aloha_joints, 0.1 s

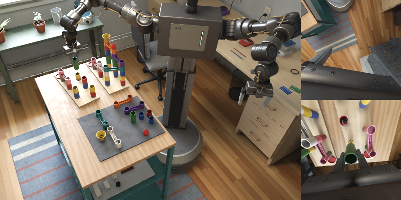R joints 65 121 -97 96 -62 9 -157, 62 -736 201, 0 0 -100, 69 -72 0, 34. L joints 130 32 -129 91 -75 32 142, 538 329 420, 1 0 -100, 0 100 0, 110. Torso joints 857. Base. Camera 1524 -93 1368, -70 -6 -71, -11 99 3
[2.262, 0.564, -2.244, 1.590, -1.307, 0.565, 2.470, 1.00, 1.141, 2.109, -1.684, 1.674, -1.076, 0.165, -2.739, 0.31, 0.857, 0.000, 0.000, 0.000]

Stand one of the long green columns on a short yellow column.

[2.259, 0.565, -2.244, 1.591, -1.305, 0.563, 2.471, 1.00, 1.216, 2.081, -1.834, 1.616, -0.999, 0.139, -2.779, 0.00, 0.858, 0.000, 0.000, 0.000]
